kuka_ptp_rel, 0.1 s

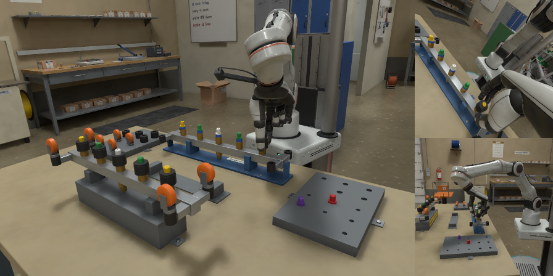R joints -35 35 67 -67 156 115, 491 277 109, 1 -2 -100, -83 -56 0, 36, tips 21 38 176, 34 95 178, 9 95 178, -14 56 88, -30 55 80. Torso joints 403. Base. Camera 1085 815 402, -56 -76 -33, -79 61 -5

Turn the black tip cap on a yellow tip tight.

PTP_REL {A1 -2.09, A2 -2.10, A3 3.25, A4 -0.53, A5 -6.06, A6 -4.48}
GRIP(36.7)
